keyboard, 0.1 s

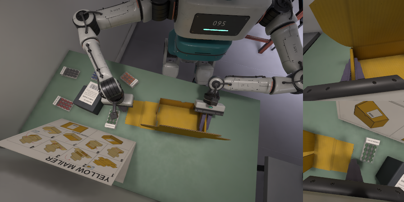R -144 725 218, 1 100 0, -99 1 10, 0. L 247 736 92, -14 61 -78, -99 0 17, 9. Base. Camera 1501, 0 94 34, 100 0 0

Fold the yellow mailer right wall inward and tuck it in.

L> x2
